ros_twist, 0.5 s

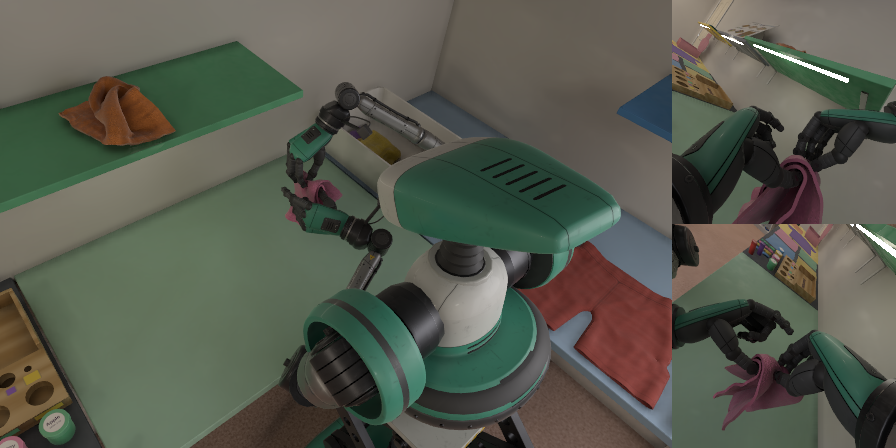R 527 -75 209, 0 1 -100, 13 99 1, 1, tips 16 40 123, 22 58 126, 4 56 125, -13 50 122, -27 52 109. L 503 -42 211, 99 -15 -6, -16 -93 -33, 49, tips 15 -3 124, 15 -90 125, 6 -44 74, -10 -40 66, -22 -39 59. Base. Camera -160 515 1015, 48 -50 -72, -65 -76 9

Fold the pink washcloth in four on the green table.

right_twist: {linear: {x: 0.004, y: -0.002, z: -0.035}, angular: {x: 0.00, y: 0.00, z: 0.00}}
right_gripper: {position: 0.000}
right_thumb: {thumb_x: -0.001, thumb_y: -0.002, thumb_z: 0.000}
right_index: {index_x: 0.000, index_y: 0.000, index_z: 0.000}
right_middle: {middle_x: 0.001, middle_y: 0.000, middle_z: 0.002}
right_ring: {ring_x: 0.000, ring_y: 0.000, ring_z: 0.000}
right_little: {little_x: 0.000, little_y: 0.000, little_z: 0.000}
left_twist: {linear: {x: -0.001, y: -0.009, z: -0.039}, angular: {x: 0.00, y: 0.00, z: -0.02}}
left_gripper: {position: 0.043}
left_thumb: {thumb_x: 0.000, thumb_y: -0.008, thumb_z: 0.000}
left_index: {index_x: 0.000, index_y: 0.010, index_z: 0.000}
left_middle: {middle_x: 0.000, middle_y: 0.000, middle_z: 0.000}
left_ring: {ring_x: 0.000, ring_y: 0.000, ring_z: 0.000}
left_little: {little_x: 0.000, little_y: 0.000, little_z: 0.000}
cmd_vel: {linear: {x: 0.000, y: 0.000}, angular: {z: 0.000}}
